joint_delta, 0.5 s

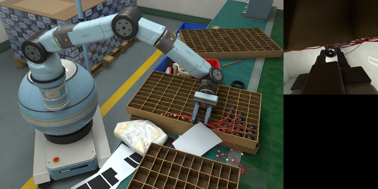R joints -60 65 -3 59 -68 84 -55, 771 602 129, 74 -59 -33, 63 78 0, 39. Camera 1343 180 823, -74 23 -64, 29 96 0

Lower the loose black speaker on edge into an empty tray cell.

R497510501490502504501491
